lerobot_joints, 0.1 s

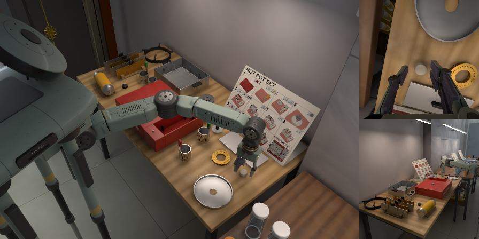R joints 31 97 93 56 83 91 93, 571 -571 51, 0 0 -100, 0 100 0, 53. Torso joints 608. Base. Camera -241 -775 1080, 61 40 -68, 55 -83 0
{"j1.pos": 30.8, "j2.pos": 96.7, "j3.pos": 93.3, "j4.pos": 56.1, "j5.pos": 82.7, "j6.pos": 90.8, "j7.pos": 93.3, "grip.pos": 44, "t1.pos": 607.6, "forward.pos": 0.0, "left.pos": 0.0, "turn_left.pos": 0.0}

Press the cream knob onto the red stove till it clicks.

{"j1.pos": 30.8, "j2.pos": 96.9, "j3.pos": 93.1, "j4.pos": 55.8, "j5.pos": 82.6, "j6.pos": 91.1, "j7.pos": 93.5, "grip.pos": 44, "t1.pos": 607.7, "forward.pos": 0.0, "left.pos": -0.1, "turn_left.pos": 0.0}
